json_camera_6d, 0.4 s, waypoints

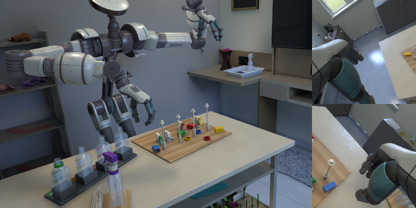R -59 70 1278, 9 94 32, 82 12 -57, 42, tips 21 27 154, 34 89 155, 9 89 155. L 316 -399 1731, 9 95 31, -68 -17 72, 119, tips 21 14 152, 30 -130 154, 6 -130 154. Base. Camera 656, -9 -95 -31
{"right": {"position": [-0.059, 0.070, 1.278], "rotation": [0.573, -0.308, 0.760, 0.815, 0.117, -0.567], "gripper": 0.042, "thumb": [0.021, 0.027, 0.154], "index": [0.034, 0.089, 0.155], "middle": [0.009, 0.089, 0.155]}, "left": {"position": [0.316, -0.399, 1.731], "rotation": [-0.730, 0.277, -0.625, -0.678, -0.170, 0.715], "gripper": 0.119, "thumb": [0.021, 0.014, 0.152], "index": [0.030, -0.130, 0.154], "middle": [0.006, -0.130, 0.154]}, "base": [0.000, 0.000, 0.000]}

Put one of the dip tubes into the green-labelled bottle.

{"right": {"position": [0.059, 0.033, 1.362], "rotation": [0.444, -0.323, 0.835, 0.891, 0.063, -0.450], "gripper": 0.042, "thumb": [0.021, 0.026, 0.154], "index": [0.034, 0.089, 0.155], "middle": [0.009, 0.089, 0.155]}, "left": {"position": [0.316, -0.399, 1.731], "rotation": [-0.730, 0.275, -0.626, -0.677, -0.170, 0.716], "gripper": 0.119, "thumb": [0.021, 0.014, 0.152], "index": [0.030, -0.130, 0.154], "middle": [0.006, -0.130, 0.154]}, "base": [0.000, 0.000, 0.000]}
